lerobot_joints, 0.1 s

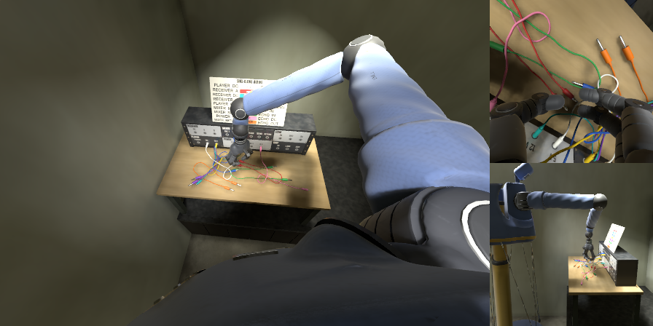R joints 91 37 -119 108 -61 -10 59, 692 -180 89, 5 1 -100, -17 99 0, 21, tips 0 -22 159, 15 21 160, -15 22 160. Torso joints 905. Head -19 53. Camera 127 -12 854, 57 -20 -80, -32 -95 1
{"j1.pos": 91.1, "j2.pos": 37.4, "j3.pos": -118.6, "j4.pos": 108.3, "j5.pos": -60.8, "j6.pos": -10.2, "j7.pos": 58.7, "grip.pos": 14, "thumb_x.pos": 0.0, "thumb_y.pos": -22.4, "thumb_z.pos": 158.7, "index_x.pos": 15.2, "index_y.pos": 20.9, "index_z.pos": 160.0, "middle_x.pos": -15.2, "middle_y.pos": 21.6, "middle_z.pos": 160.0, "t1.pos": 905.1, "pan.pos": -18.9, "tilt.pos": 53.0}

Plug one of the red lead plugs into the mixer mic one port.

{"j1.pos": 92.3, "j2.pos": 37.9, "j3.pos": -121.3, "j4.pos": 107.0, "j5.pos": -57.2, "j6.pos": -8.6, "j7.pos": 35.7, "grip.pos": 14, "thumb_x.pos": 0.0, "thumb_y.pos": -22.4, "thumb_z.pos": 158.7, "index_x.pos": 15.2, "index_y.pos": 20.8, "index_z.pos": 160.1, "middle_x.pos": -15.2, "middle_y.pos": 21.3, "middle_z.pos": 159.9, "t1.pos": 909.1, "pan.pos": -18.8, "tilt.pos": 52.9}
